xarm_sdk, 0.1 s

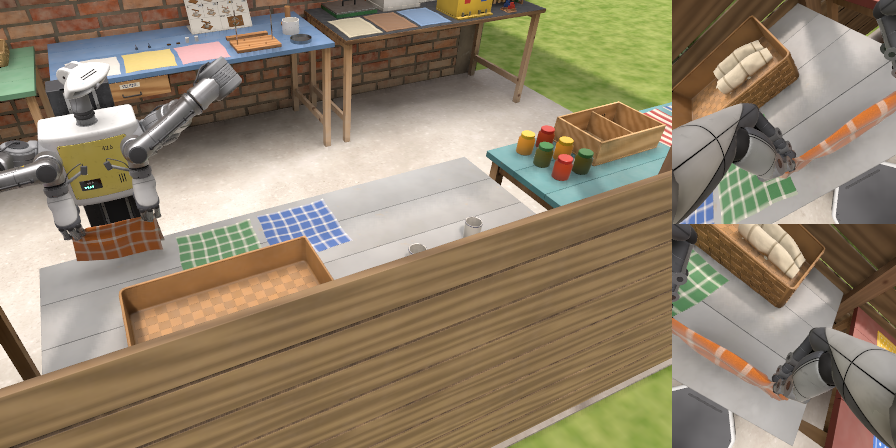R 385 -102 162, -34 0 -94, 94 0 -34, 0, tips 17 42 135, 25 53 135, 9 54 136, -11 51 131. L 385 103 161, -34 0 -94, -94 -1 34, 0, tips 17 -40 135, 25 -53 135, 9 -54 136, -11 -51 131. Base. Camera 1843 96 1188, -71 33 -62, 42 91 0
right.set_servo_cartesian([385.1, -102.4, 162.4, -160.0, 0.1, 90.2])
right.set_gripper_position(0)
right.move_thumb(17.1, 42.0, 134.9)
right.move_index(24.9, 53.2, 135.4)
right.move_middle(9.0, 54.4, 135.7)
right.move_ring(-11.0, 51.4, 131.2)
left.set_servo_cartesian([385.0, 102.9, 161.3, 160.0, 0.1, -89.6])
left.set_gripper_position(0)
left.move_thumb(16.8, -40.0, 134.8)
left.move_index(24.6, -52.7, 135.2)
left.move_middle(9.0, -53.6, 136.5)
left.move_ring(-11.3, -51.2, 130.9)
base.move(0.0, 0.0, 0.0)

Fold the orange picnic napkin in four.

right.set_servo_cartesian([390.0, -102.9, 157.1, -160.0, 0.1, 90.2])
right.move_thumb(21.6, 79.4, 116.4)
right.move_index(19.4, 32.3, 125.1)
right.move_middle(5.8, 42.8, 129.2)
left.set_servo_cartesian([389.7, 102.5, 156.7, 160.0, 0.1, -89.6])
left.move_thumb(21.2, -77.8, 116.5)
left.move_index(20.0, -34.4, 126.1)
left.move_middle(5.0, -40.3, 129.1)
left.move_ring(-11.3, -51.1, 130.9)
base.move(0.2, 0.2, 0.0)
